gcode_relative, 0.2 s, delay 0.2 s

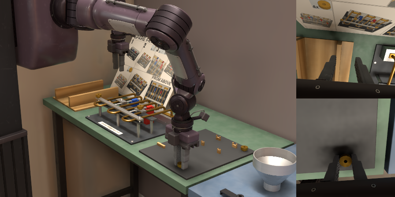R 278 -426 24, 0 0 -100, -17 -99 0, 23. L 614 217 153, 0 0 -100, -17 -99 0, 38. Base. Camera -755 -1248 702, 69 65 -33, 68 -73 0

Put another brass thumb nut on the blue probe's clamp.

T1 G91 G1 X0.4 Y2.5 Z41.0 A0.1 B0.0 C0.8 S0.0
T2 G91 G1 X-0.5 Y0.0 Z0.3
